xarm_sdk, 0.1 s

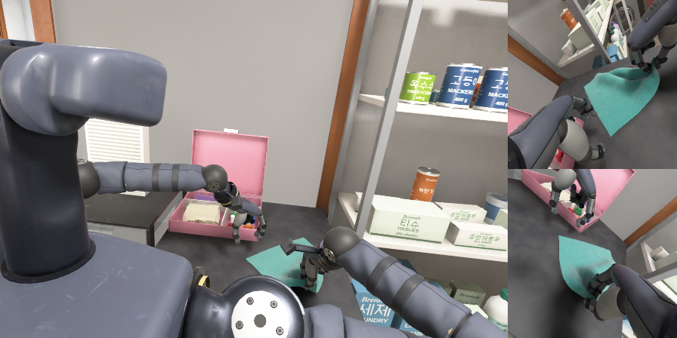R 407 -355 48, 3 1 -100, 100 8 3, 1, tips 18 40 123, 23 56 125, 6 54 124, -10 43 56, -22 41 51. L 531 -187 83, 1 -3 -100, -55 83 -3, 52, tips 15 -13 124, 24 -80 125, 6 -81 125, -10 -40 66, -22 -39 60. Base. Camera -184 -211 545, 94 3 -33, 7 -99 9
right.set_servo_cartesian([406.6, -355.3, 47.5, 178.3, -0.2, 94.8])
right.set_gripper_position(7)
right.move_thumb(17.7, 39.7, 123.4)
right.move_index(23.4, 56.5, 125.3)
right.move_middle(5.7, 54.4, 124.3)
right.move_ring(-9.8, 43.2, 55.7)
right.move_little(-21.9, 41.5, 50.8)
left.set_servo_cartesian([531.2, -187.4, 83.4, -178.1, -0.2, -146.6])
left.set_gripper_position(462)
left.move_thumb(14.9, -13.4, 124.3)
left.move_index(24.0, -80.5, 125.4)
left.move_middle(6.0, -80.6, 125.4)
left.move_ring(-9.7, -40.4, 66.1)
left.move_little(-21.5, -38.7, 59.6)
base.move(0.0, 0.0, 0.0)

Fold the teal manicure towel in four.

right.set_gripper_position(0)
right.move_thumb(17.9, 62.4, 113.4)
right.move_index(21.1, 43.8, 120.1)
right.move_middle(4.9, 45.2, 119.9)
right.move_ring(-10.0, 43.4, 55.5)
right.move_little(-21.6, 41.5, 50.8)
left.set_servo_cartesian([532.2, -211.6, 59.7, -177.8, -0.1, -141.7])
left.move_thumb(15.0, -13.1, 124.3)
left.move_index(24.0, -80.7, 125.4)
left.move_middle(6.0, -80.7, 125.4)
left.move_little(-21.3, -38.6, 59.7)
base.move(0.1, 0.0, 0.0)
